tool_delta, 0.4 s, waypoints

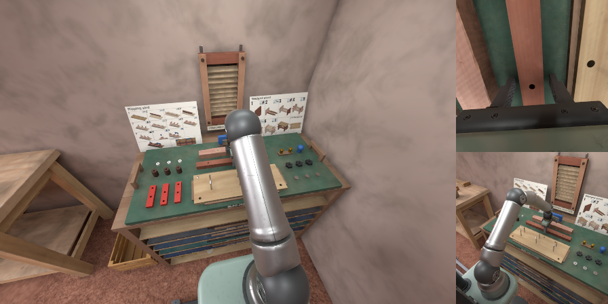R 31 675 635, 0 100 0, 18 0 -98, 56. Base. Camera 718, 0 69 72, 100 0 0

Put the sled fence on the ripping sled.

R500500498500500499470
